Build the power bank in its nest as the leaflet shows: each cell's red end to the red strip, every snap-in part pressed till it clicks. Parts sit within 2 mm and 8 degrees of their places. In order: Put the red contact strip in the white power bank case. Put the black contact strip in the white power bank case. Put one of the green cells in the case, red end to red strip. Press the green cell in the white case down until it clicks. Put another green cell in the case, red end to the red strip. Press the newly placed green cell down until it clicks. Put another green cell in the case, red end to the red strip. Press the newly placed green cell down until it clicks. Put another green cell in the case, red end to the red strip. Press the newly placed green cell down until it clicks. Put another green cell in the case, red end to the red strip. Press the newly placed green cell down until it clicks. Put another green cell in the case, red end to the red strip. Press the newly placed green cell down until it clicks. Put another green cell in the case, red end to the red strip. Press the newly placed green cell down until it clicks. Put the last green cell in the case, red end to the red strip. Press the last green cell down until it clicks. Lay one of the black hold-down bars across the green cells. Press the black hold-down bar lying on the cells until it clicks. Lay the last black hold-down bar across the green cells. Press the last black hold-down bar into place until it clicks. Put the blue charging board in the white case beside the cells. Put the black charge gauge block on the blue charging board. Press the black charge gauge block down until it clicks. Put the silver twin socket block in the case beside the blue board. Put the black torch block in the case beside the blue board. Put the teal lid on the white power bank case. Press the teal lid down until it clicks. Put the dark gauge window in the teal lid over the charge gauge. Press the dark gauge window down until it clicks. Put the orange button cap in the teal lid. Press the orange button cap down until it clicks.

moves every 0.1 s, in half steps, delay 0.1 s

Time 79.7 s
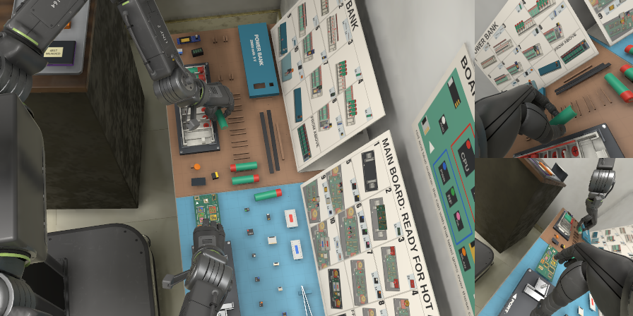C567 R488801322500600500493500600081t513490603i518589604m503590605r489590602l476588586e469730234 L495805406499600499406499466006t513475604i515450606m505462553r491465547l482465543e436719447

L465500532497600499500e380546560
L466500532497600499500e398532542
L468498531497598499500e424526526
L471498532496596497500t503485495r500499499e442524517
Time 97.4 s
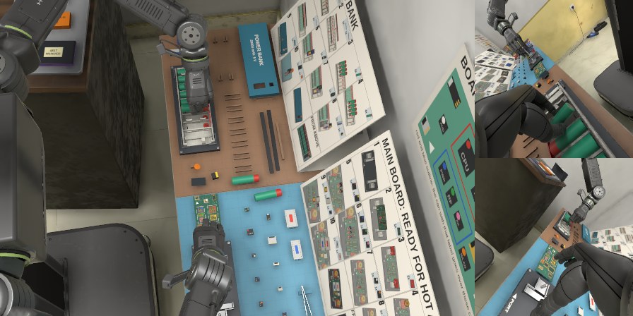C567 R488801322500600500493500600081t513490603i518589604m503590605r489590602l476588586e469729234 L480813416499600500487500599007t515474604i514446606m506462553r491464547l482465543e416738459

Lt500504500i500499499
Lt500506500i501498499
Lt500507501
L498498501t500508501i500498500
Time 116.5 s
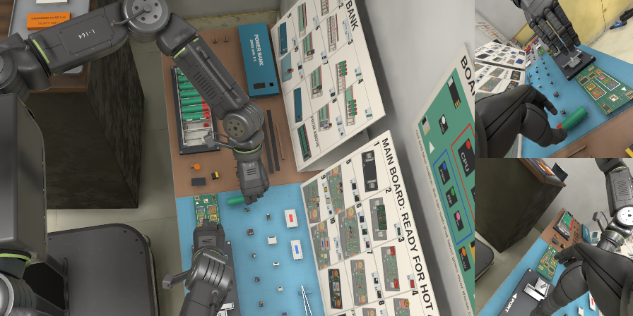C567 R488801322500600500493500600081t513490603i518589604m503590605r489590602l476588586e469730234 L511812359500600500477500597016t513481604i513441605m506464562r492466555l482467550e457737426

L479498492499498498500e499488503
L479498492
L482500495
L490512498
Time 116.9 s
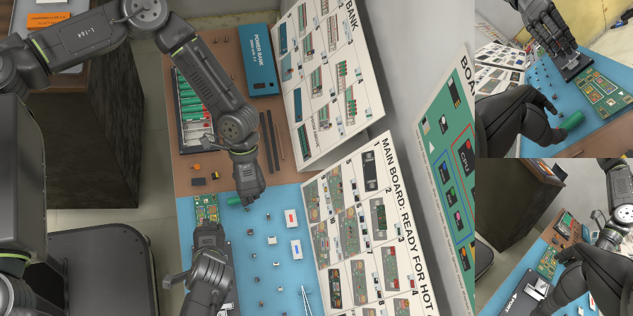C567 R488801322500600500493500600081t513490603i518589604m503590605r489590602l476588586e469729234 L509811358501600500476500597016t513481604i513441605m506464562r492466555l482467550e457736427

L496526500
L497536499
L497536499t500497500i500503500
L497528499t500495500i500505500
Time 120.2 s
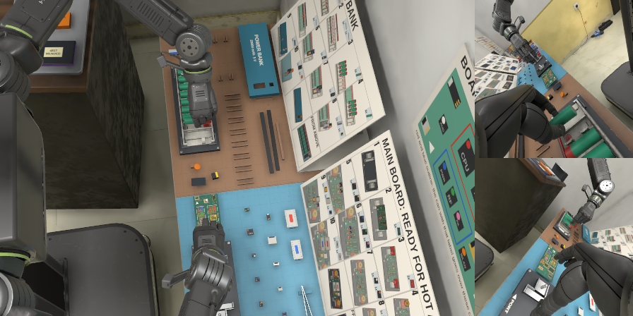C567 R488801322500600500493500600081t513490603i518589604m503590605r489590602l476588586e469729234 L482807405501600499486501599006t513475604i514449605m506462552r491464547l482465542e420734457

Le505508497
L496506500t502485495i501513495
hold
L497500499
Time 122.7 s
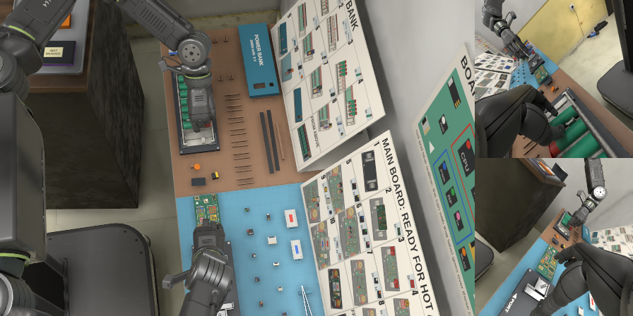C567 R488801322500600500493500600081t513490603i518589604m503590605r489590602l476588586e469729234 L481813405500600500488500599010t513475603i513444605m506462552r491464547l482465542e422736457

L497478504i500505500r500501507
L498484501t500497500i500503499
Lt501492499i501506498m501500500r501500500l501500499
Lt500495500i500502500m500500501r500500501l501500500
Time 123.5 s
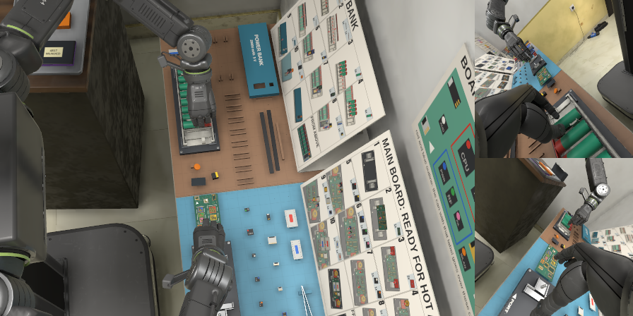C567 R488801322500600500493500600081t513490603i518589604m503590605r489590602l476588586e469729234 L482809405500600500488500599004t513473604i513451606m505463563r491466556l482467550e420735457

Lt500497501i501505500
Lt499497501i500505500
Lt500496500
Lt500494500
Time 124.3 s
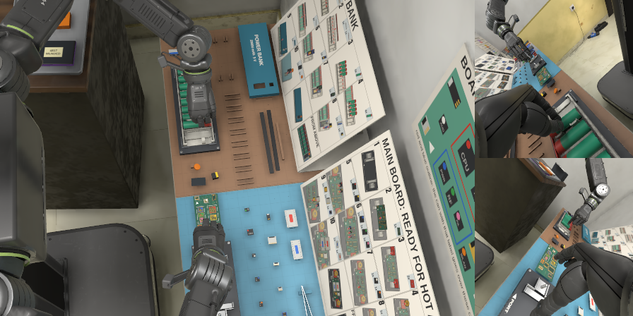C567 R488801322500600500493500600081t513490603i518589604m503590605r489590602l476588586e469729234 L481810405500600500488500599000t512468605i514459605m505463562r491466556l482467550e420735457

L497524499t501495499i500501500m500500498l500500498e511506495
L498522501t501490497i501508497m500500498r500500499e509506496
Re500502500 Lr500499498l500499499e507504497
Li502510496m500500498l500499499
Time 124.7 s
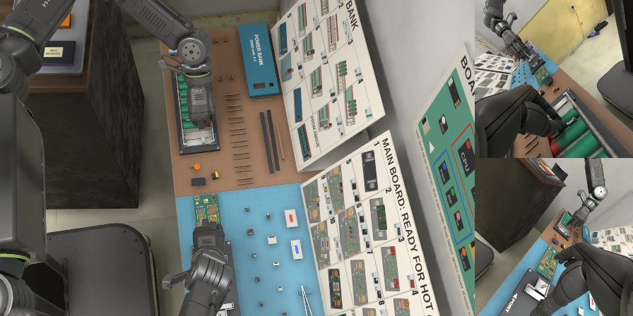C567 R488801322500600500493500600081t513490603i518589604m503590605r489590602l476588586e469729234 L481812405500600500488500599000t512467605i514458605m505463560r491466553l482467548e422736457

hold
hold
hold
R497500517500512500500 L496490502
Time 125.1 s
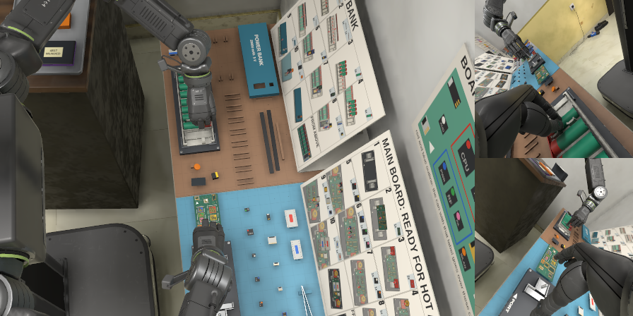C567 R488801322500600500493500600081t513490603i518589604m503590605r489590602l476588586e469730234 L482813405500600500488500599000t513467605i515459605m505463558r492465551l482466547e422736457

R494500538500526500500 L499472503500498500500r500500499l500500499
R488500568498548501500e531504541 L509460500500488500500t500496499i499501500
R481498591498564501500e538538557 L519456498500478500500t501495499m500500501r500500501l501501501e499482503
R478496612500580500500e543576577 L536466492500460500500t501496499i499498501m500500502l500500501
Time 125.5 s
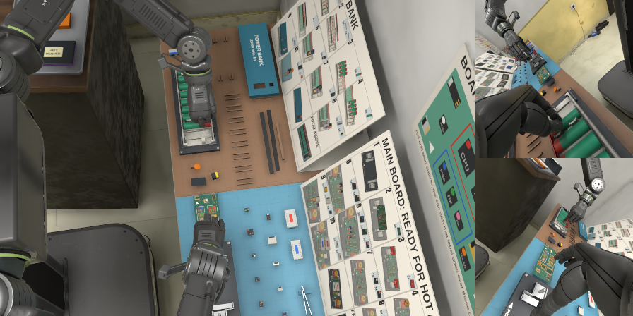C567 R487802328500600498509502600081t513490603i518589604m503590605r490590602l476588586e473730240 L482809405500600500485500599000t512468605i515460605m505463558r492465551l482466546e421734457

R482496628503592496500e553580610 L556478487500440500500t501501500i499494501m500500503
R486492624506588495500e549570621 L573488485500422500500t501507500i499490501m500500503r500500502l500500501
R487492604508574494500e538552612 L581496484500412500500t501509500i499489500m500500503e539478484
R489492570507550497500 L585498484499408498500l500500501e543484479
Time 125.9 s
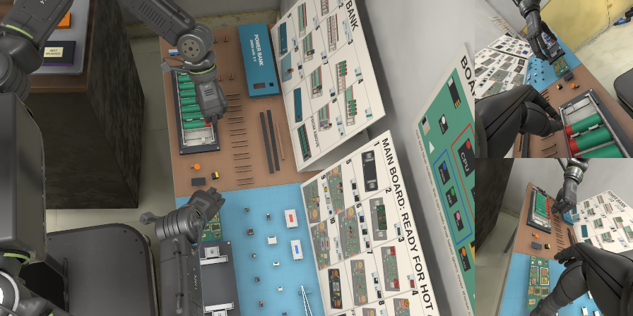C567 R485802345499600497547503588081t513490603i518589604m503590605r490590602l476588586e479739252 L490806404499600501459499591000t512469605i514454606m505463560r492465552l482466547e423731456

R493494537505528497500 L585496479499406498500r500500502l500500501e547496478
L586494476498406496500l500500501e553508472
L588494476500406496500e558520468
L591496477500404496500r500501501e567524459
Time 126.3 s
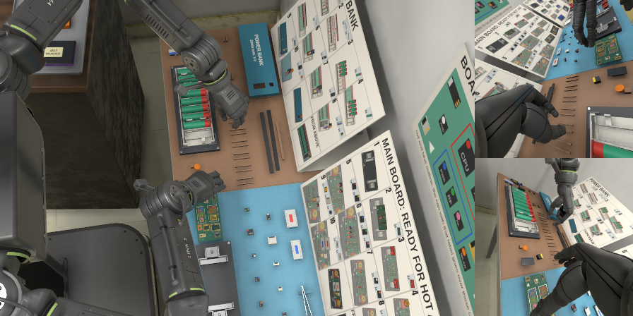C567 R484801354500600500565500576081t513490603i518589604m503590605r490590602l476588586e482743262 L503806402498600500420498560008t513476605i513446606m505463562r492466555l482467549e430730453

L592496480500404496500l501500501e575522449
L586502481501410493500
L575510484502422495500
L554522488502442495500l500501501
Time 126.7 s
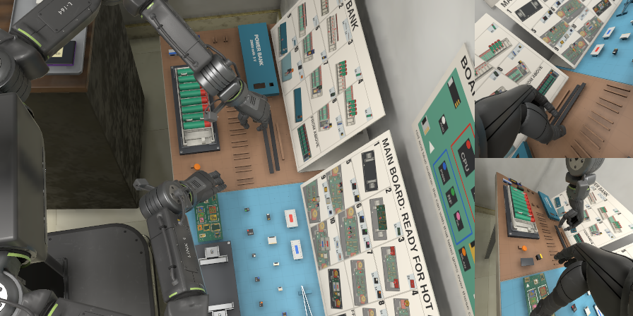C567 R484801354500600500565500576081t513490603i518589604m503590605r490590602l476588586e482744262 L517806398498600499401498514009t513476605i513446606m505463562r492466556l482467550e440733446

L531532492501464497500
L513530496501480497500
L503520496
hold
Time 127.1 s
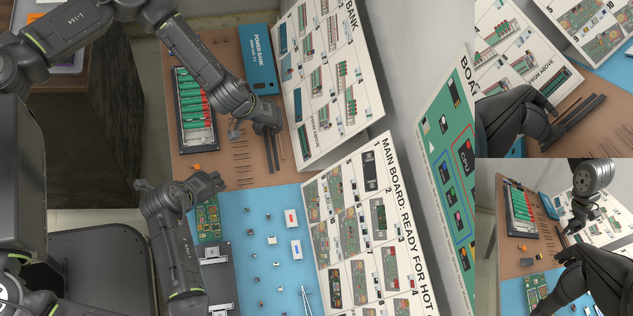C567 R484801354500600500565500576081t513490603i518589604m503590605r490590602l476588586e482744262 L524810397499600499401499488009t513476605i513446606m505463562r492467556l482467551e447737440

hold
L499500498
hold
R497500499
L498500496
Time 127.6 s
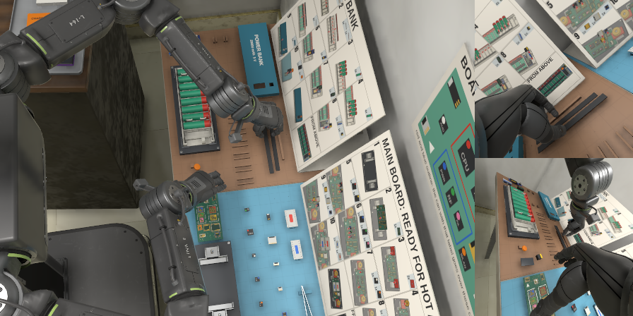C567 R484801354500600500565500576081t513490603i518589604m503590605r490590602l476588586e482744262 L525811397500600500401500486009t513476605i513446606m505463562r492467556l482468551e447738439

L497500490
L498506487
L499518489
L499532494
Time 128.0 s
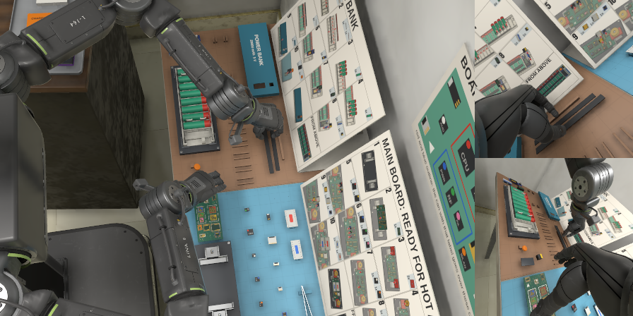C567 R484801354500600500565500576081t513490603i518589604m503590605r490590602l476588586e482744262 L525812396500600500401500486009t513476605i513446606m505463562r492467556l482468551e448738439

L498540496t500498500i500501500
L497536499t500494500i500506500
L497524499t500494500
L497514499t500494500i501506500e505504493
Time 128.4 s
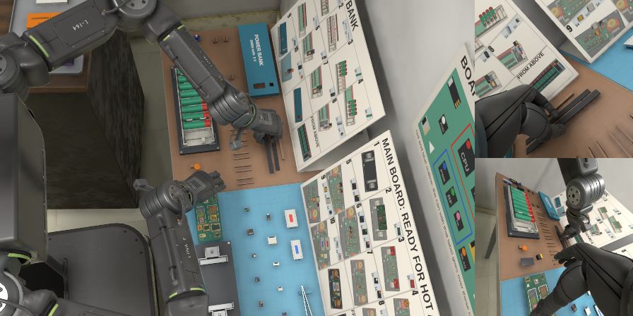C567 R484801354500600500565500576081t513490603i518589604m503590605r490590602l476588586e482744262 L525818395500600500401500486003t513472605i513450606m505463562r492467556l482468551e449742437

Lt500494500i501506500
Lt500495498i501504498r500500499l500500499
Lt500495498i501505498m500500498r500500498l500500498
Lm500500497r500500497l501500498
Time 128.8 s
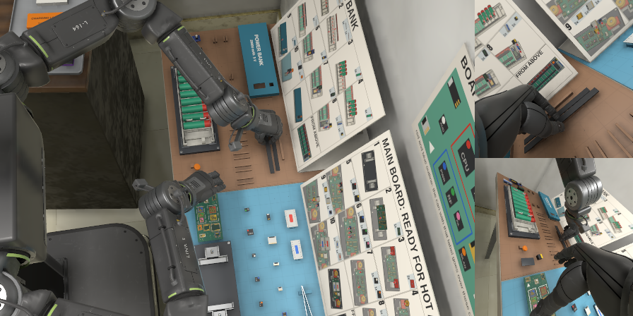C567 R483801354500600500565499576081t513490603i518589604m503590605r490590602l476588586e482744262 L525818395500600500401500486000t513470605i513451606m505463562r492467555l482468550e449742437

Ll501500498
Lm500500497r500500498l501499498
hold
hold
L497480499m500500499r500499499l500500499
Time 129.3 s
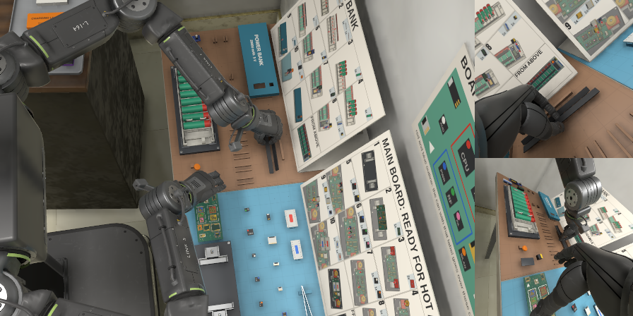C567 R484801354500600500565500576081t513490603i518589604m503590605r490590602l476588586e482744262 L525819395500600500401500486001t513471605i514452605m505463559r492467552l483467547e449742437

L496456500
L489430505
L477418513
L451430532t501495498e455458546
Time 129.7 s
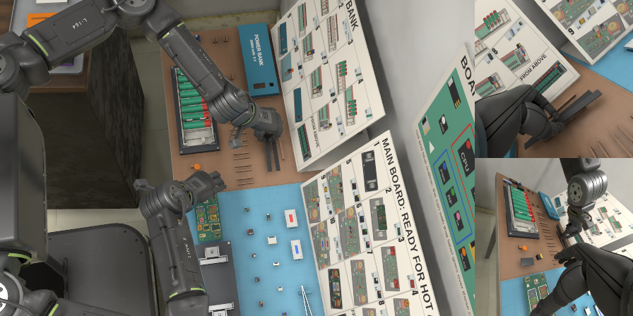C567 R484801354500600500565500576081t513490603i518589604m503590605r490590602l476588586e482744262 L524814395500600500401500486001t512471605i514452606m505463558r492466552l482467546e448739438

L426450549
L405472565
L393486573500498500500
L386494577
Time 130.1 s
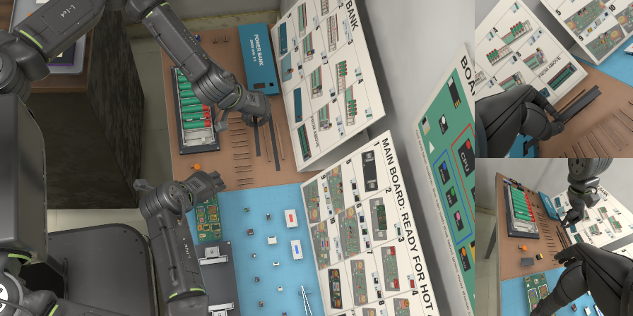C567 R484801354500600501565500576081t513490603i518589604m503590605r490590602l476588586e482744262 L515805402501600500401501486000t513470604i514452606m505463558r492466552l482467546e439734447

L384498578
L384498578e372498552
L388500576501498502500
L400510565
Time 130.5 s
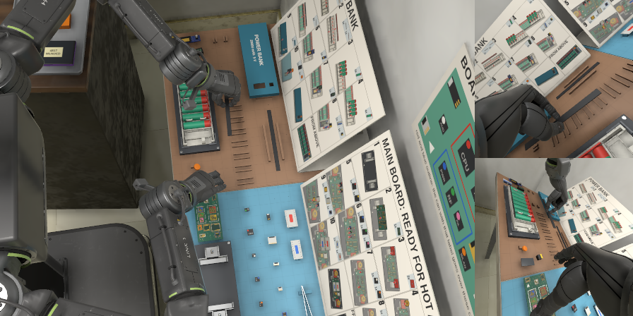C567 R484801354500600500565500576081t513490603i518589604m503590605r490590602l476588586e482744262 L498804415501600500401501486000t513470604i514452606m505463558r492466552l482467546e419734458

L420522551
L448534531t502495499
L474540515t500497500r500500499
L489532505
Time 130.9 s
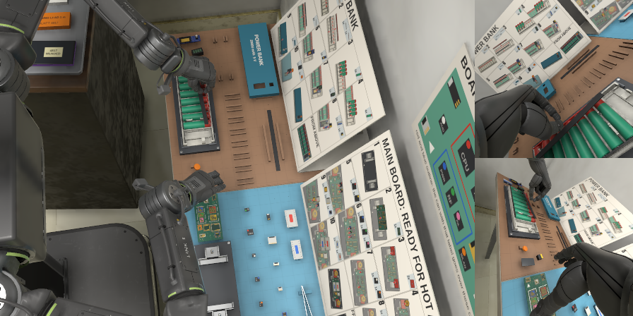C567 R483801354500600500565500576081t513490603i518589604m503590605r490590602l476588586e482744262 L484808425501600500401501485000t514466603i514455605m505463558r492466552l482467546e403736462

Lt499500501i500502501m500500505r500500504l500500504
Lt499498501
Lt499497501i500503500m500500504
Lt500498500i500504499l500500501
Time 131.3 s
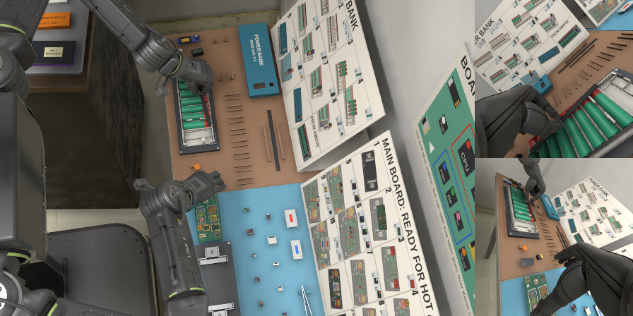C567 R484801354500600500565500576081t513490603i518589604m503590605r490590602l476588586e482744262 L483811425500600500401500485000t513466604i514455606m505463561r492466554l482467549e403736462

Lt500495498i501507498m500500498r500500499l500500499
L499498498t500496498i501506498r500500498l500500498
L499494498t500495498i501506498
L499488498t500494498i501507498m500500498r500500498l500500498
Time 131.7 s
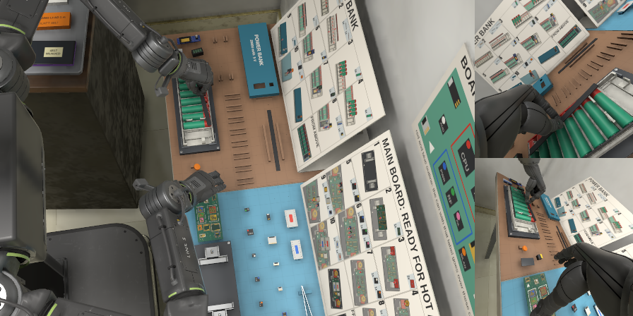C567 R484801354500600500565500576081t513490603i518589604m503590605r490590602l476588586e482744262 L483811425500600500401500485000t513466605i514457605m505463561r492466554l482467549e403736462

L499482498499494503500i501504499m500500498r500500498
L500480496498486505500
L502484495498482505500i501505498
L503490496498484505500m500500499l501500499
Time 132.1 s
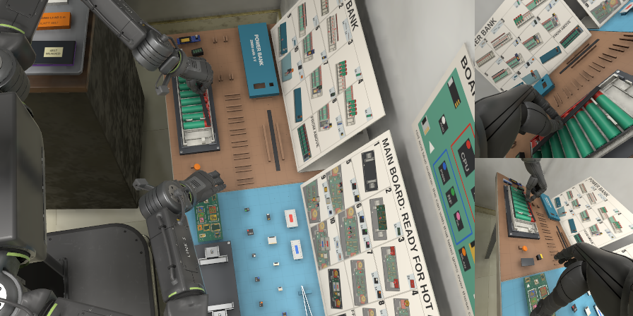C567 R484801354500600500565500576081t513490603i518589604m503590605r490590602l476588586e482744262 L483808425499600500402499481000t512466605i515458605m505463559r492466552l482467547e404736462

L501494497500488504500
Lr500499499
hold
hold
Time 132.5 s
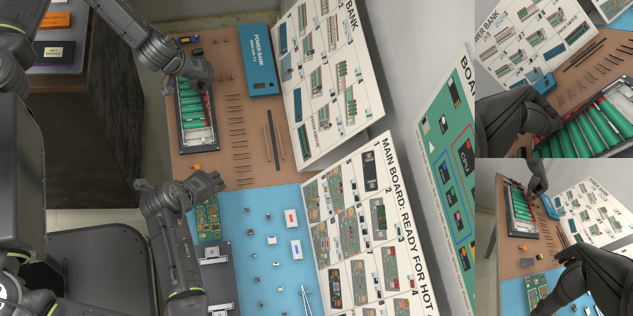C567 R484801354500600500565500576081t513490603i518589604m503590605r490590602l476588586e482744262 L484808425496600499403496475000t512466605i514457605m505463558r492466552l482467547e405735462

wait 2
Li501505498
L500498496
Lt501495498
L500498496
Li500505498
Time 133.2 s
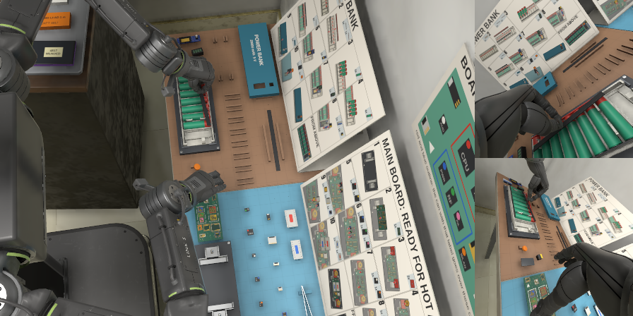C567 R484801354500600500565500576081t513490603i518589604m503590605r490590602l476588586e482744262 L484808425496600499403496474000t512466604i515457605m505463558r492465551l483467546e406735461

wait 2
Lt500497499i501502500l500499500
Lt499508502i499489503
Lt500522503i499475503m500500502r500501501
Lt500536501i499461499m500500504r500500502l500500501
Lt501534499i499463496m500500504r499500503l500501502
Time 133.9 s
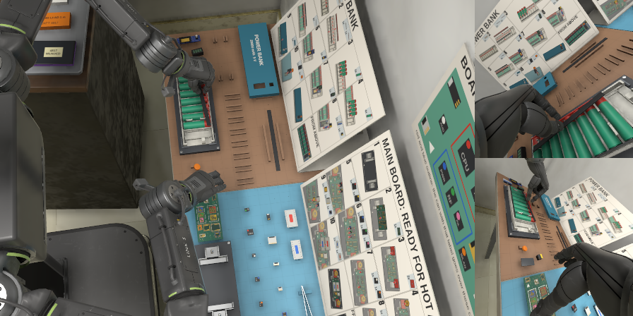C567 R484801354500600500565500576081t513490603i518589604m503590605r490590602l476588586e482744262 L484808425496600499403496474005t512473606i513447608m505463558r492465551l482466546e406735461

Lt501527496i500476495m500500502l500501503
Lt500515496m500500501
Lt500507498r500500501
Ll500500501
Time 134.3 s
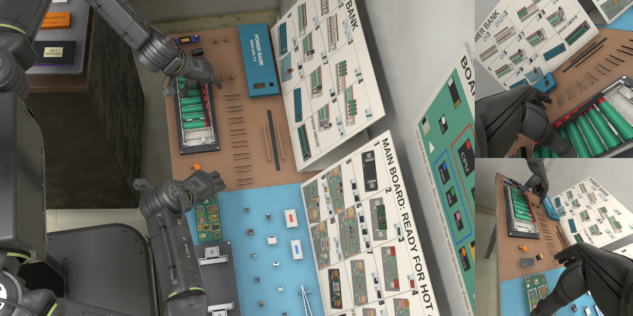C567 R484801354500600500565500576081t513490603i518589604m503590605r490590602l476588586e482744262 L484808425496600499403496474058t513508604i513412604m505463562r491465554l482467549e406735461

Lt500493501i500507501r500501501
Lt500489499i500514495r500501501
L497498499t500488495i500517489
Lt500488488i500513487
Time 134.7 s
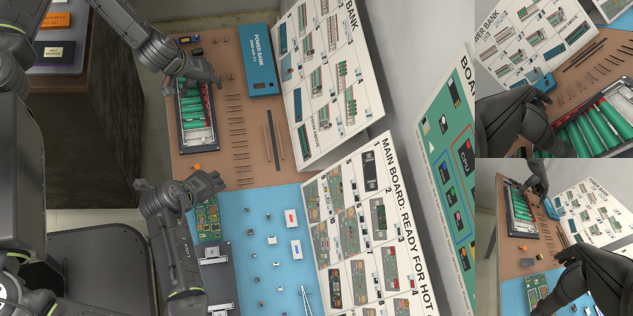C567 R484801354500600500565500576081t513490603i518589604m503590605r490590602l476588586e482744262 L484808425496600499403496474051t513505604i513419604m505463562r491466555l482467550e406735461

Lt500489488i500510492
Lt501489491i501510497
Lt501489496i501511500
Lt500490499i501510500
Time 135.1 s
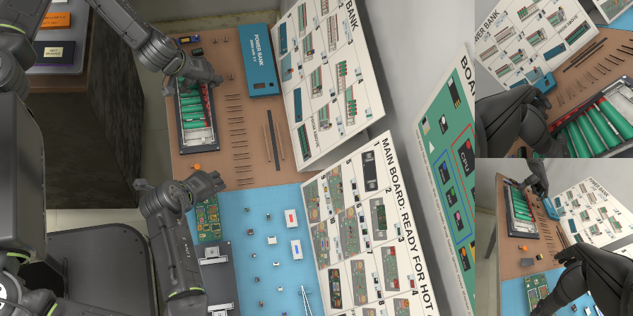C567 R484801354500600500565500576081t513490603i518589604m503590605r490590602l476588586e482744262 L484808425496600499403496474028t513490592i513435592m505463562r491466555l482467550e406735461

Lt501490500i501505500
Lt500497500i500501499
L497500499t500501499i501503498m500500499r500500499l501500499
L497502499t500503500i500502500m500500501r501500500l501500500
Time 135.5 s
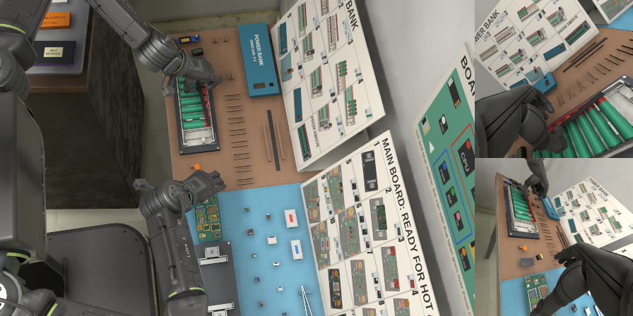C567 R484801354500600500565500576081t513490603i518589604m503590605r490590602l476588586e482744262 L484808425496600499403496474013t514479591i514444591m505463562r491466555l482467550e406735461

L497504499t500498500
L499504498m500500501r500500501
L499506498
L498506496t500498499i500503499m500500499r499500499
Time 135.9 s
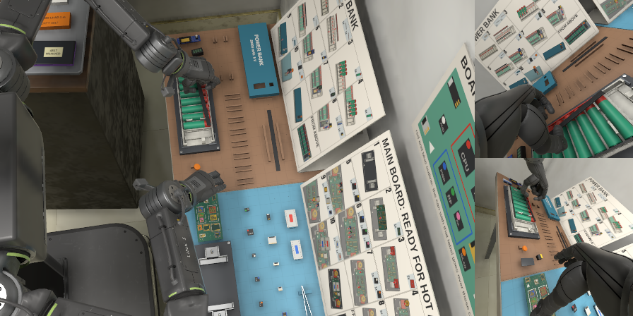C567 R484801354500600500565500576081t513490603i518589604m503590605r490590602l476588586e482744262 L484808425496600499403496474012t514479591i515445591m505463563r492466555l483467550e406736461

L498506496t500498500i500499500m500500499r499500500
L498506496t500498499i500502499r500500499
L499506498t501499500i500499500m500500501r501500500
L497506499
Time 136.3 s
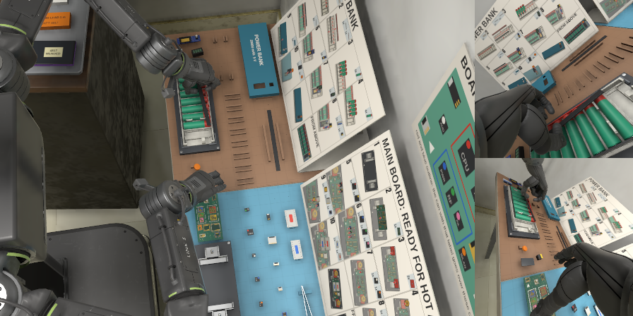C567 R484801354500600500565500576081t513490603i518589604m503590605r490590602l476588586e482744262 L484810425496600499403496474009t514476590i515446591m505463562r491466555l482467550e406736461

L497506499t500500501
L497506499r499500500
L499506498r499500500
hold
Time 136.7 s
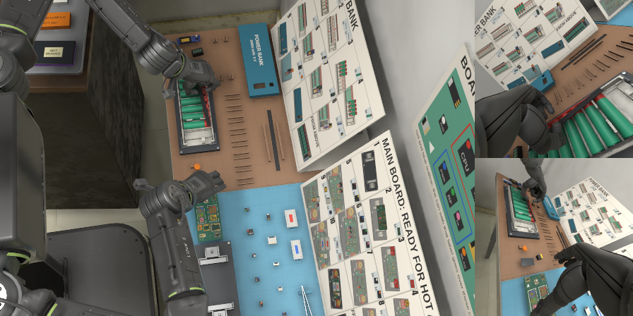C567 R484801354500600500565500576081t513490603i518589604m503590605r490590602l476588586e482744262 L484811425496600499403496474009t514476591i515445591m505464563r492466555l483467550e407736461

hold
hold
hold
L496506497498500505500
L496512495495500513500
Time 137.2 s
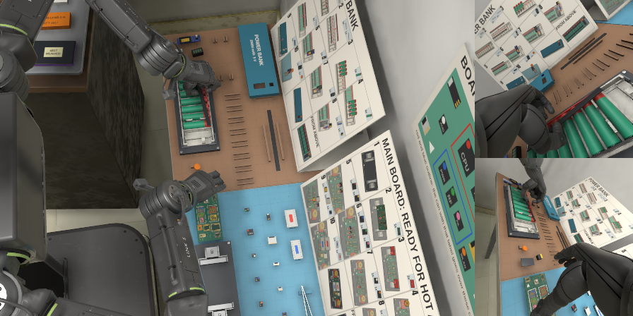C567 R484801354500600500565500576081t513490603i518589604m503590605r490590602l476588586e482744262 L484811425496600499403496474009t514476591i515445591m505464563r491466555l482467550e407736461

L496516495
L498514496
L498512496
L498510496
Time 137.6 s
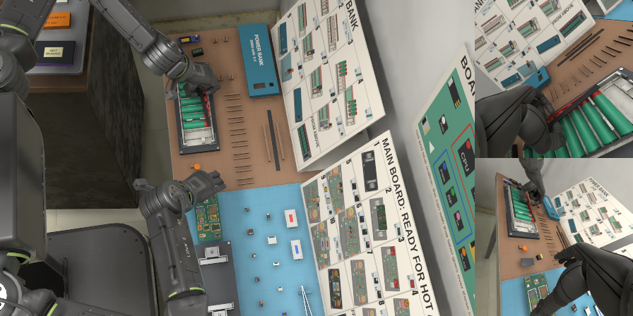C567 R484801354500600500565500576081t513490603i518589604m503590605r490590602l476588586e482744262 L483814425491600497404490475009t514476591i515445591m505464563r491466555l482467550e409737461

hold
hold
L499500498
hold
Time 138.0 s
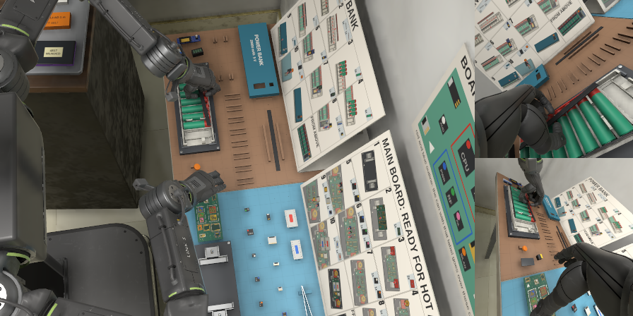C567 R484801354500600500565500576081t513490603i518589604m503590605r490590602l476588586e482744262 L483815424490599497404490474009t514476591i515445591m505464563r491466555l482467550e409737461

Lt500495500i500504501
hold
Li500504501
L497500499i500505500
